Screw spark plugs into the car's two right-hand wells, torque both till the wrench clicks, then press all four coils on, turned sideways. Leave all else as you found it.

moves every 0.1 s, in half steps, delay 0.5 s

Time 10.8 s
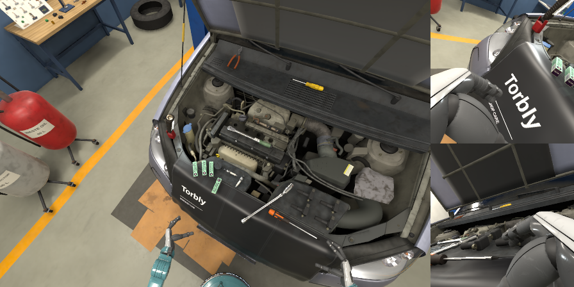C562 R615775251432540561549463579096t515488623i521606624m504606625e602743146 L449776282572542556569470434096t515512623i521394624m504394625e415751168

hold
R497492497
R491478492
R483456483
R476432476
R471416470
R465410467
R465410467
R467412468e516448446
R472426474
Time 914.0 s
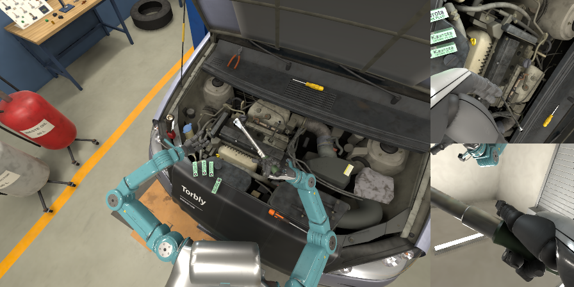C562 R544664329472415544410507458000t566596578i521534572m505533559e604744264 L480701370580484558494402481096t516512623i521394624m504394625e387718305

L500510476472504480500
L501510470469506479500
L499508466465506478500
L498506462459506475500
L497502457455506473500
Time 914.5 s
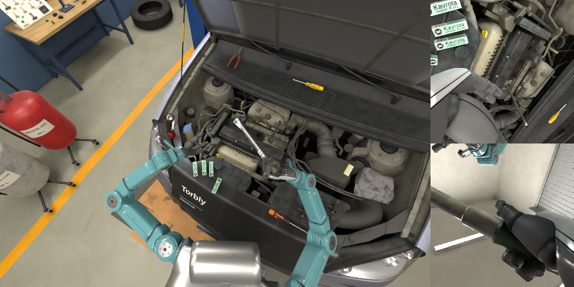C562 R544664329472415544410507458000t566596578i521534572m505533559e604744264 L480703367580484559486401493096t515512623i521394624m504394625e387718304

L497498454451508471500
L496490450450508470500
L495484449448510468500
L495478446451512468500
L494470444457514469500
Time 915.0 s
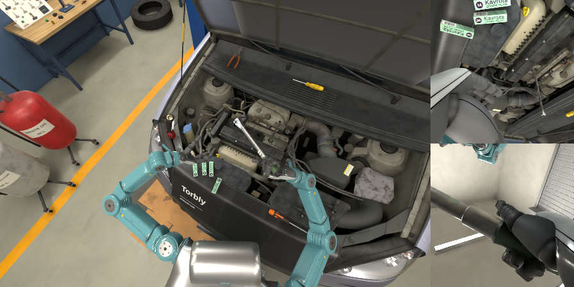C562 R544664329472415544410507458000t566596578i521534572m505533559e604744264 L480706359579487560466410526096t515512623i521394624m504394625e384720300

L492462446460514469500e486502472
Re494500502 L489454448461514468500e484486464
L489448451460514466500e484480461
L488438450454514463500e484474458
L486426451451512463500e486468457
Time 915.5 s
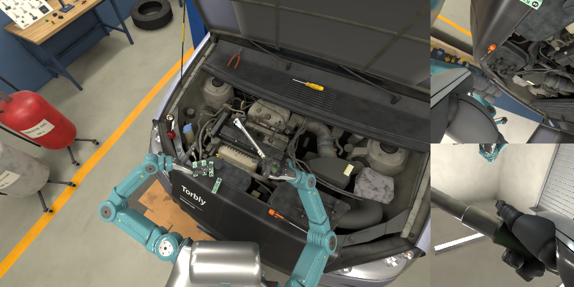C562 R544664329472415544410507458000t566596578i521534572m505533559e604744264 L479702345581492558448443564096t515512623i521394624m504394625e380722294

L489428460454510466500e491470465
L491434471455510467500e494468468
L493436480457508469500e498466473
L497436484455506470500e502460475
L501438489455506473500e503460479
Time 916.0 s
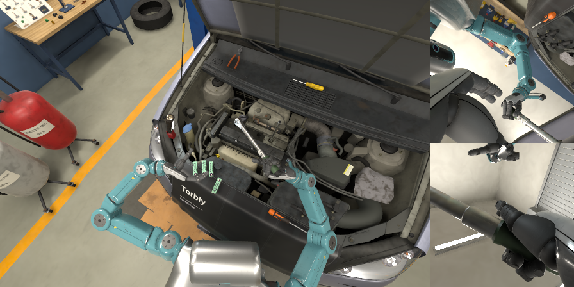C562 R544664329472415545410507458000t566596578i521534572m505533559e604744264 L476689333584488553446487583096t515512623i521394624m504394625e376720285

L505442496454506474500e505458482
L508448503453506477500e508454482
L515456508453504480500e514454488
L521462511453504480500e515456492
L525470513453504483500e517456495
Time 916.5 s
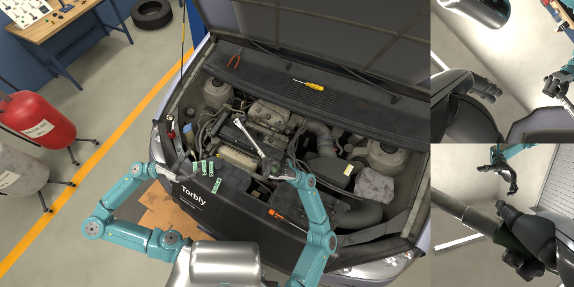C562 R544664329472415544410507458000t566596578i521534572m505533559e604744264 L475672326584487553454536581096t515512623i521394624m504394625e375710277

L527478516453504486500e520456498
L531486518454504490500e521458503
L536494519455502491500e524460506
L540502518455502491500e525462507
L541508517457502493500
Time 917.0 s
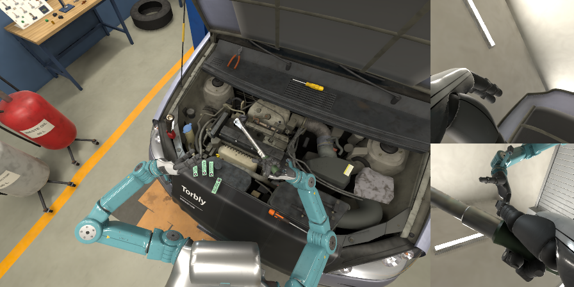C562 R544664329473415544410507458000t566596578i521534572m505533559e604744264 L479660328584494554468575558096t515512623i521394624m504394625e378697273

L541512517459504496500
L540516515462504496500e525470513
L537520512463502498500e523474514
L536522508467502499500e523476511
L535522507470502499500e523478511
